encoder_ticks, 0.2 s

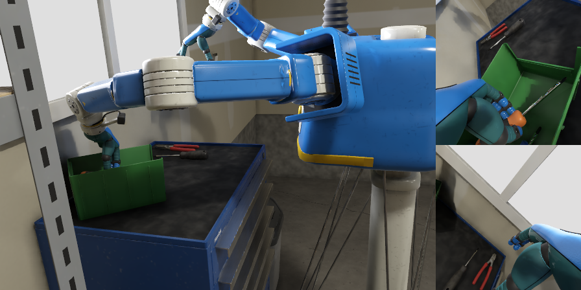R joints 85 61 -44 121 -103 103 -107, 498 -111 319, 0 0 -100, 100 0 0, 96, tips 15 -12 123, 21 106 124, 4 106 125. L joints 80 67 -83 80 115 -65 -48, 611 277 83, -9 27 -96, -30 91 28, 19, tips 16 -29 124, 21 -62 125, 5 -63 125. Torso joints 688. Camera -3 1090 461, 33 -89 -31, -94 -33 -7
3020,2745,1553,3429,874,3225,832,96,15,-12,123,21,106,124,4,106,125,2956,2812,1100,2958,3351,1309,1498,19,16,-29,124,21,-62,125,5,-63,125,688

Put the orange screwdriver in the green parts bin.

3020,2746,1554,3430,874,3225,833,96,15,-12,123,21,106,124,4,106,125,2916,2791,1086,2950,3334,1361,1484,4,19,-58,113,20,-44,118,5,-52,121,688
